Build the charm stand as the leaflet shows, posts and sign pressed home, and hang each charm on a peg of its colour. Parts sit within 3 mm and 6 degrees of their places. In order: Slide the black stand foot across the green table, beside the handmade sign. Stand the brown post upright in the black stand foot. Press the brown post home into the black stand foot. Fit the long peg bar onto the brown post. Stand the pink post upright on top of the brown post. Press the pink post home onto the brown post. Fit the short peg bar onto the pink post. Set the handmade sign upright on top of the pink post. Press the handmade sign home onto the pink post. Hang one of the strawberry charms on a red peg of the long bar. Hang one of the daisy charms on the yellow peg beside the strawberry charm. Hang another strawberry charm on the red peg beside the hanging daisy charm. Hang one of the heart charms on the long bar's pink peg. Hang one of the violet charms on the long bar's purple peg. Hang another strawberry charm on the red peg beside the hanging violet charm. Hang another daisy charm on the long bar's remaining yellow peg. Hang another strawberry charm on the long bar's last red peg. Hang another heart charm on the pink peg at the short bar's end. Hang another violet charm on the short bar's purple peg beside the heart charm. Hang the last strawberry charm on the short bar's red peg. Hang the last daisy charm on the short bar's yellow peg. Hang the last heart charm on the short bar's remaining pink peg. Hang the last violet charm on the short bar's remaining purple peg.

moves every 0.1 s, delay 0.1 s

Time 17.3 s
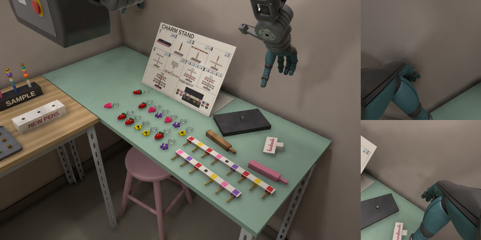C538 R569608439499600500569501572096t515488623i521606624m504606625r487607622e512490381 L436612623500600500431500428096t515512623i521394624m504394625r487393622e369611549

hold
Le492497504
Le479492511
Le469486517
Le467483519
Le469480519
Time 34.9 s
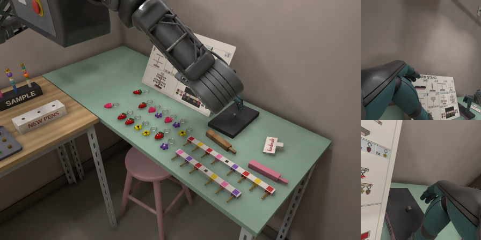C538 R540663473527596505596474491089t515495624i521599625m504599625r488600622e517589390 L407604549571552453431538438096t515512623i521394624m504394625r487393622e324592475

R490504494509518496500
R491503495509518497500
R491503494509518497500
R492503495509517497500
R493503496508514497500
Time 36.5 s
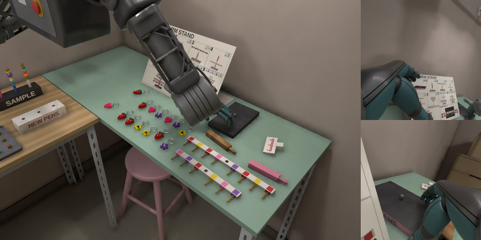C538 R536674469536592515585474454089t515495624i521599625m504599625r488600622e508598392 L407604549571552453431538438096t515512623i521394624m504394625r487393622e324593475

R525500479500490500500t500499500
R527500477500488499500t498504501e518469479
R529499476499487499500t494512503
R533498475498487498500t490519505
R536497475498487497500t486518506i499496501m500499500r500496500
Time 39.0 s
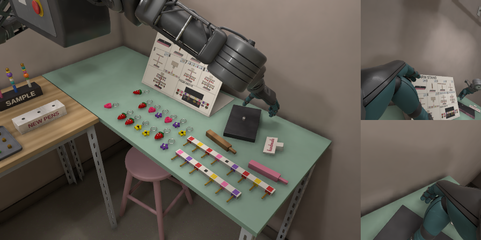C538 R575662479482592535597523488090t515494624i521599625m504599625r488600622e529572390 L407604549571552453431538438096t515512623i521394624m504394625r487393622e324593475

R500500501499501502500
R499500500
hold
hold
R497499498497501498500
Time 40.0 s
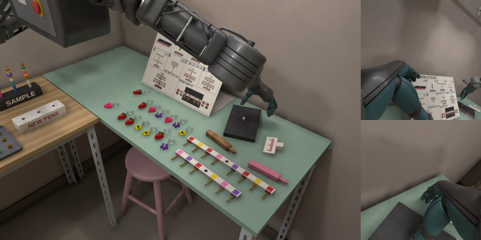C538 R569661474493597521597512478090t515494624i521599625m504599625r488600622e528572389 L407604549571552453431538438096t515512623i521394624m504394625r487393622e324593475

R468501477488505487500
R466504476488505487500
R466506475488505487500
R467508476488504488500
R473507480490503490500e494513504
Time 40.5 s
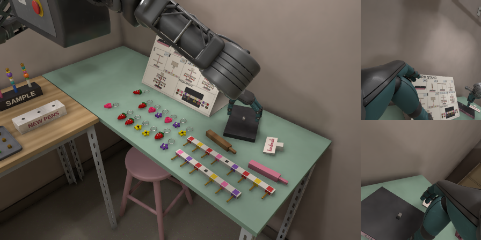C538 R554662462517599500594484470090t515494624i521599625m504599625r488600622e524578388 L407604549571552453431538438096t515512623i521394624m504394625r487393622e324593475

R481506485493503492500
R491503492496502495500
R496502497
hold
hold
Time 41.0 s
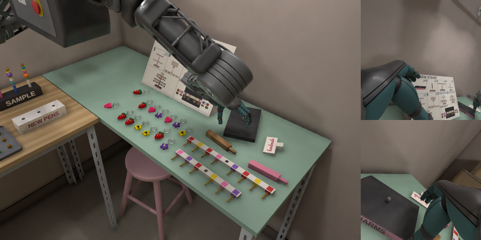C538 R547664456527596491591472469090t515494624i521599625m504599625r488600622e523581389 L407604549571552453431538438096t515512623i521394624m504394625r487393622e324593475

hold
R501511500
R501521500
R500526500
R502523499500499500500
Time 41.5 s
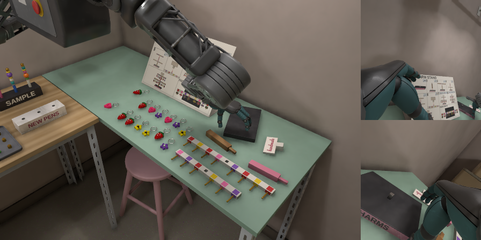C538 R547670456526596491591472469090t515494624i521599625m504599625r488600622e521585391 L407604549571552453431538438096t515512623i521394624m504394625r487393622e324593475

R510514496500498500500
R519506493500497500500
R526500491500495500500
R528500490500493500500t500503501
R527499490500493499500t499510503
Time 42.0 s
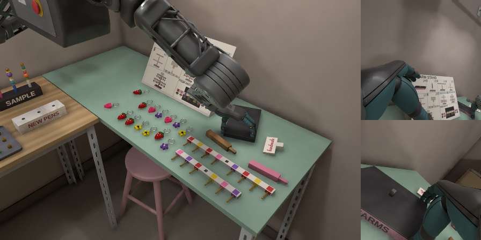C538 R554675454524597494594475476096t517482621i521599625m504599625r488600622e522582389 L406604549571553453431538438096t515512623i521394624m504394625r487393622e324592475

R526498490499494497500t498516504
R523497491498496496500t497523506
R519497492t496528507
R509496494499500496500t495530507
R500493497t495532506
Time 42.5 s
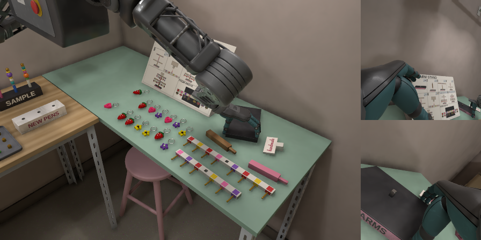C538 R556675454524597496595475482096t518482621i521599625m504599625r488600622e523579387 L406604549571553453431537438096t515512623i521394624m504394625r487393622e324593475

R497482500t495532505e504493498
R501470504501500500500t495530503
R515468516505499505500t496525502
R527476529509498511500t499511501
R528487537512497515500t502487499
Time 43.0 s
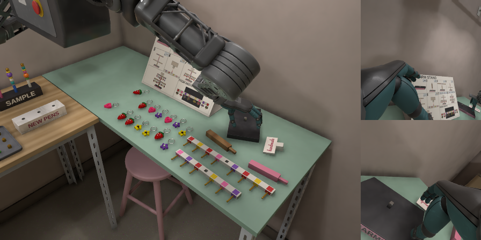C538 R559664460519598502597481482070t512514626i521599625m504599625r488600622e526574386 L407604548571552453431538438096t515512623i521394624m504394625r487393622e324593475

R528491536513497516500t503481499
R527494531513497515500t502485498
R525496528512497515500t501492499
R520500524512497515500
R518502519512498515500
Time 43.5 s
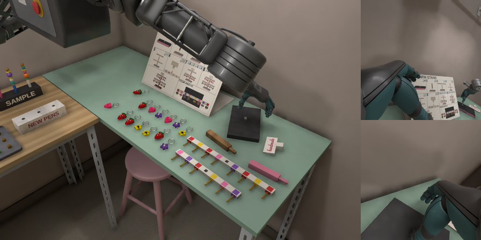C538 R570662476491597523598512486090t515494624i521599625m504599625r488600622e529572389 L407604549571552453431538438096t515512623i521394624m504394625r487393622e324593475

R513503512510499512500
R508502507508499509500
R503501503
R502500501
hold
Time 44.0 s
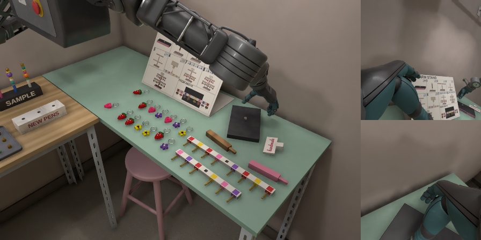C538 R574662480478592533596526490090t515494624i521599625m504599625r488600622e529572391 L407604549571552453431538438096t515512623i521394624m504394625r487393622e324593475

R500500500500500500500
hold
hold
R497511500500501500500
R495521501500503500500e499509507
R492526501500503500500
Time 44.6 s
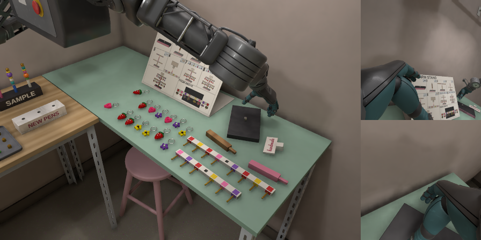C538 R573666480479592534596527488090t515494624i521599625m504599625r488600622e529574392 L407604549571552453431538438096t515512623i521394624m504394625r487393622e324593475

R493522502500503500500
R487514502500501500500
R480506504500498500500
R475501506500495500500
R473501507500493500500
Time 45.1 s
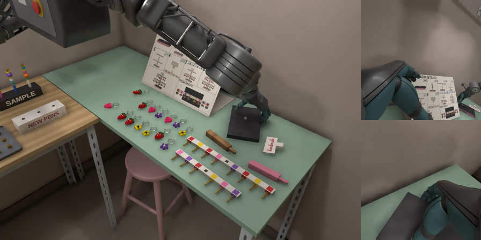C538 R567672481480592533596526488096t515494624i521605623m504605625r487603621e528577393 L407604549571552453431538438096t515512623i521394624m504394625r487393622e324593475

R471502508500492501500i500494502m500494501r500496500
R471502508501492502500i501488504m500489502r500492501
R476502508i501483505m500484502r501488502
R480502507501497503500i501479506m500481502r501486503
Ri501477506m500479502r501484503
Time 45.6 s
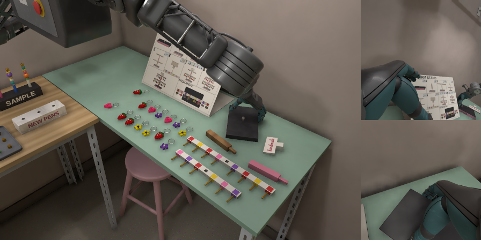C538 R562672482478592531597525497096t515494624i521611622m504610624r487608620e527576391 L408604548571552453432538438096t515512623i521394624m504394625r487393622e324593475

Ri501476506m501478502r501484503
Ri501476505m501478501r501484502
Ri500477504m500479500r501485502
Ri500478504m500480500
Ri500479503
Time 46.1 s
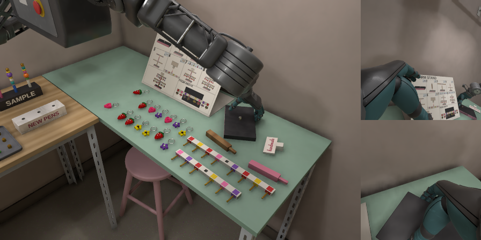C538 R562672483477592531597525497091t515494624i521600625m504600625r488598622e527576392 L408604549571552453432538438096t515512623i521394624m504394625r487393622e324593475

Rm500483499
R487502503r500492500
hold
Ri499485501m499487499r500495500
Ri499486501m499489499r500497500
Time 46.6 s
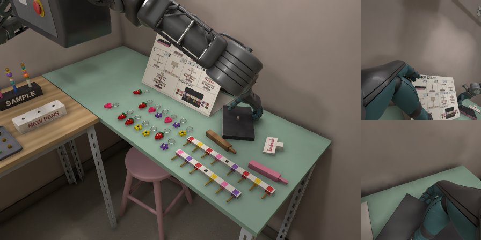C538 R561672483477592531597525498086t515494624i522595626m504595625r488595622e527577392 L408604549571552453432538438096t515512623i521394624m504394625r487393622e324593475

Ri499488501r500498500
Rm500491500r500499500
Ri499490501m500492500r499500500
Ri499491501m500493500r500501500
Ri499492501m500494500r500501500
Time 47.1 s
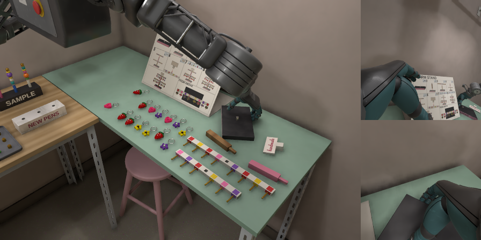C538 R560672483476592531597526498086t515494624i521595626m504595625r487596622e527577392 L407604549571552453432538438096t515512623i521394624m504394625r487393622e324593475

Ri500493501r500502500
Rm500495501r500503500
Ri500494501m500496501r500503500
Ri499495500m500496500
Ri499496500m499497500
R497501500i499497500m499498500
R506500499i499498501
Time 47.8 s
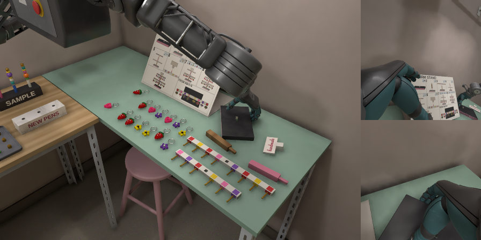C538 R559672483476592531597526498087t515494624i521595626m504596626r488599622e527577392 L407604549571552453431538438096t515512623i521394624m504394625r487393622e324593475

R515496498m500499500
R516484497499500499500i500501500m500501500
R510472497498500497500i501505499m500504500
R498476493494501492500m500504500
R489487489491502488500
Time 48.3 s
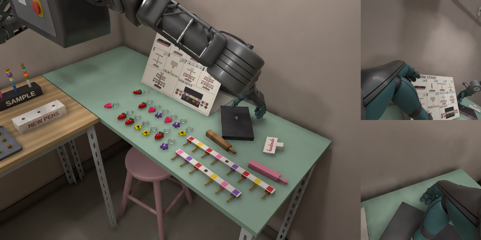C538 R564665482478593529597524497088t515494624i521597626m504597626r488599622e529573390 L407604549571552453431538438096t515512623i521394624m504394625r487393622e324593475

R483495484489502485500
R481496479488502484500i500501500
R479497473488503484500e497499494
R478498469489503484500
R477501464490503484500
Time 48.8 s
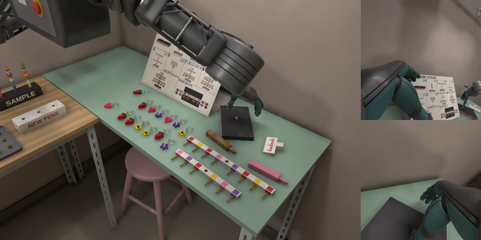C538 R556662471505599511600496491090t515494624i521599626m504599626r488599622e527573387 L407604549571552453431538438096t515512623i521394624m504394625r487393622e324593475

R476504461490502485500
R479505465492502487500
R484505474494502490500
R492503486
hold
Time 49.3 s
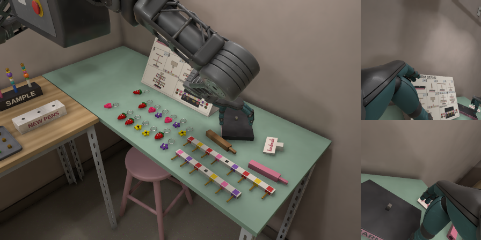C538 R547664454527596498596473489090t515494624i521599626m504599626r488599622e523574383 L407604549571552453431538438096t515512623i521394624m504394625r487393622e324593475

R501500499
hold
hold
R498511505500499500500
R496521510500497500500
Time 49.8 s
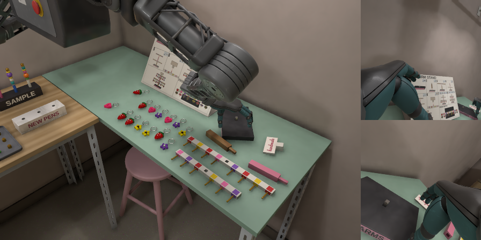C538 R547665454527596497596473490090t515494624i521599626m504599626r488599622e523575384 L407604548571552453431538438096t515512623i521394624m504394625r487393622e324593475

R494526513500497500500
R496523511500497500500
R509514506500494500500
R522506502500491500500
R534500499500489500500
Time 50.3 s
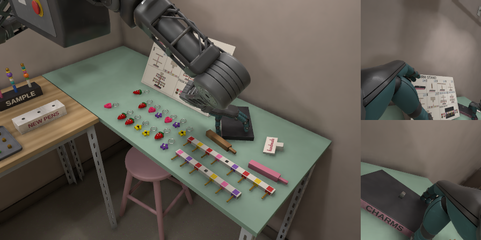C538 R549674459527596500596473499094t515490623i521599626m504599626r488599622e522580387 L407604549571552453431538438096t515512623i521394624m504394625r487393622e324593475

R538499499500488499500t500505501
R543498499500487498500t499514504e509483497
R551496499500487496500t497521506
R556495500500488495500t494529508
R559494501500488493500t492537511
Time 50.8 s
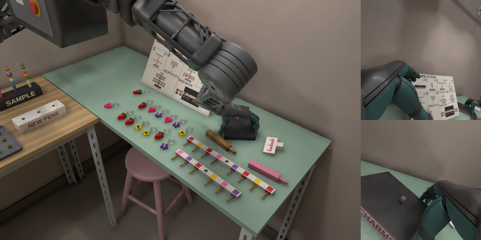C538 R558676460520598506595479521096t524470615i521599626m504599626r488599622e525572384 L405604548571553453431537438096t515512623i521394624m504394625r487393622e324593475

R559494503500488492500t491543511
R557494505500488492500t490547511
R554494508501488493500t488548510
R554494511501488492500t487548508
R556494513501488491500t485550508
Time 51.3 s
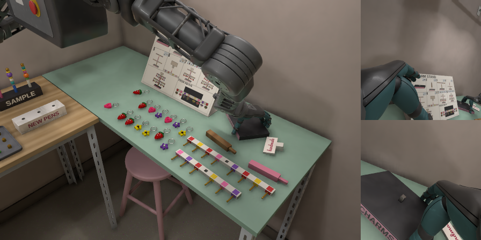C538 R568676462517598511588480543096t526473617i521599626m503599625r488599622e527569384 L405604548571553453431537438096t515512623i521394624m504394625r487393622e324593475

R557493515502488491500t483552508
R557493517502488491500t481554508m501501500
R556493520503488491500t479556507i500500499
R552494522503487492500t480557507
R550493523503487492500t480558507
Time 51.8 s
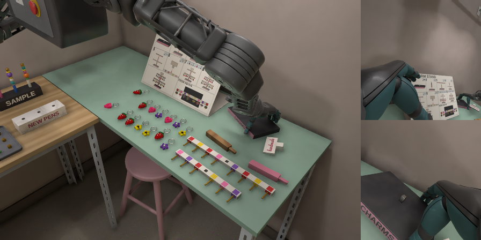C538 R579676467514598515577479561096t523475618i521599625m504600625r488599622e529570387 L405604548571553453431537438096t515512623i521394624m504394625r487393622e324593475

R547494523503488492500t480557505m500499500
R540494522503490492500t480553503i500500501
R531494519t482549501
hold
Rt481548500
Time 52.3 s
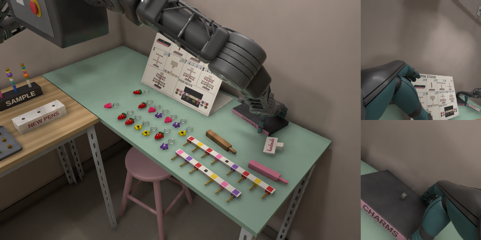C538 R587676470514598516568479570096t519485622i521599626m504600625r488599622e530571391 L406604548571553453431537438096t515512623i521394624m504394625r487393622e324593475

Rt481546500
hold
Rt484543500
Rt485541500
Rt487539500
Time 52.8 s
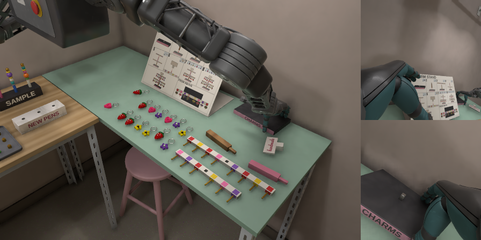C538 R589675472515597517569478569095t511490623i521599626m504600625r488599622e530572392 L406604548571552453431537438096t515512623i521394624m504394625r487393622e324593475

Rt488538500
Rt490537501
Rt492535501
R510496509503498496500t494533502
Rt495532502
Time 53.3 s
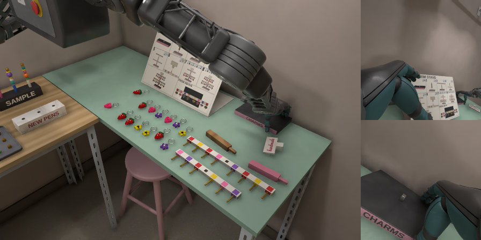C538 R590675472516597517568476570093t507491623i521599626m504600625r488599622e530573392 L406604548571552453431537438096t515512623i521394624m504394625r487393622e324593475

R508496508t497531502
Rt498530502
Rt500528502
Rt501527502
Rt503526503
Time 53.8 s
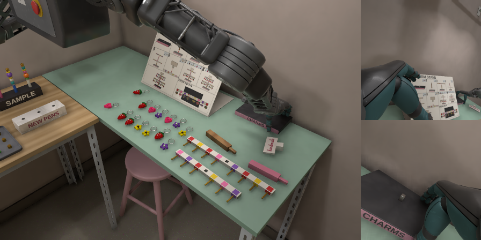C538 R591675472517597518567475570090t507494623i521599626m504600625r488599622e529574392 L407604548571552453431537438096t515512623i521394624m504394625r487393622e324593475

Rt504525503
Rt505524503
R498497503t506523503
R491496496t507522503e494498488
R487488492t508519502
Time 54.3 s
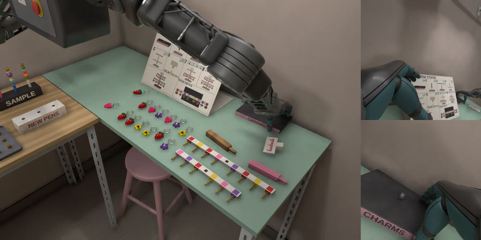C538 R590675471518597518566474570081t509504626i521599626m504600625r488599622e528574390 L407604548571552453431538438096t515512623i521394624m504394625r487393622e324593475

R488478492t508512501
R491472492499495499500t506504500
R492472492496488500500t502492500
R493476494495483500500t499483498
R494480496494481499500t498483498
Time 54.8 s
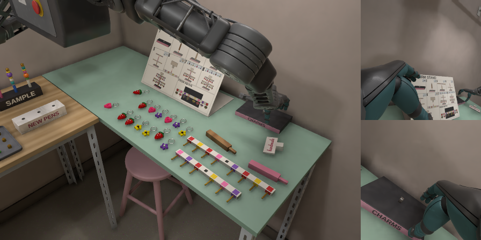C538 R585663467517597518556476579078t517506627i521599626m504600625r488599622e529561382 L407604549571552453431538438096t515512623i521394624m504394625r487393622e324593475

R494485499493481499500
R494488502493481498500t499494499
R494490504493481498500
R492493505492481497500
R492494507492482497500
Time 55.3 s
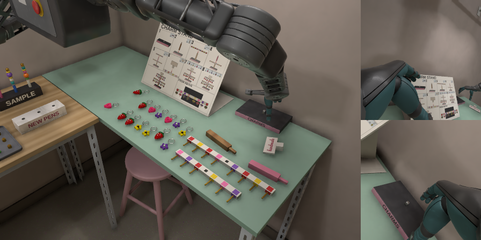C538 R582657467516598511525486596090t515494625i521599626m504600625r488599622e532553383 L407604549571552453431538438096t515512623i521394624m504394625r487393622e324593475

R492496510492482497500
R492498512492482496500
R492499514493482496500
R492500514493482496500
R492502516493482495500
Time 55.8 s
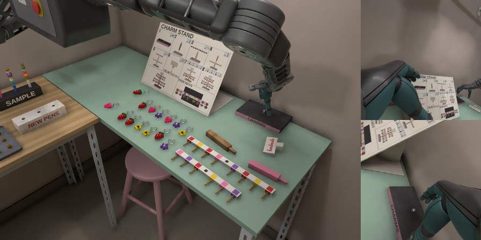C538 R578656472520598503493498600090t515494625i521599626m504600625r488599622e535552388 L407604549571552453431538438096t515512623i521394624m504394625r487393622e324593475

R492503518493482495500
R491505519493481495500
R492506520493481495500
R492507521494482494500
R492508522494482494500
